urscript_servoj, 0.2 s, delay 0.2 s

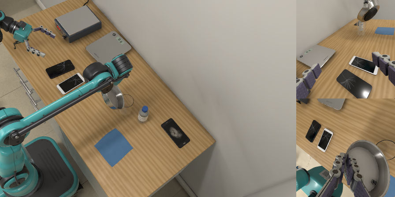R joints 1 16 88 21 92 161, 550 -96 232, -2 36 -93, 30 -89 -35, 5. L joints 42 2 126 67 94 92, 458 247 181, 57 -72 -39, -77 -63 5, 116. Torso joints 68. Camera 175 -639 1330, 38 29 -88, 78 -61 13
servoj([0.0190, 0.2763, 1.5321, 0.3659, 1.5987, 2.8156]) # right
rq_move(244) # right
servoj([0.7355, 0.0351, 2.1929, 1.1689, 1.6360, 1.5982]) # left
rq_move(0) # left
set_torso([0.068])

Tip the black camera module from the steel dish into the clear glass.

servoj([-0.0160, 0.1720, 1.5578, 0.3418, 1.5110, 2.7581]) # right
rq_move(255) # right
servoj([0.6881, -0.0314, 2.1462, 1.0799, 1.5393, 1.6773]) # left
rq_move(66) # left
